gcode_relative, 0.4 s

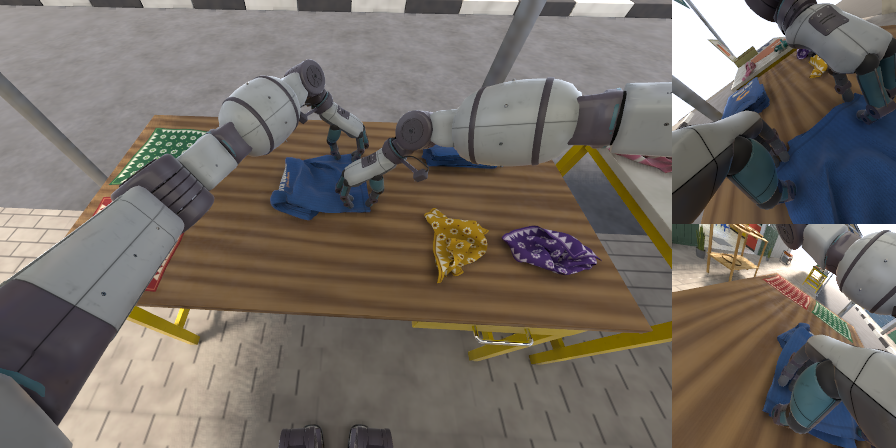R 668 -67 824, -1 -1 -100, 5 100 -1, 32, tips 21 32 153, 30 84 154, 6 84 154. L 853 -34 830, 1 0 -100, 5 100 0, 32, tips 21 -32 153, 30 -84 154, 6 -84 154. Base. Head 0 56. Camera 197 0 1407, 56 0 -83, 0 -100 0

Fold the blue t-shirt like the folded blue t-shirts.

T1 G91 G1 X-0.1 Y0.1 Z-3.7 A0.0 B0.0 C0.0 S32.5
T2 G91 G1 X0.7 Y0.5 Z-6.2 A0.0 B0.0 C0.0 S32.4
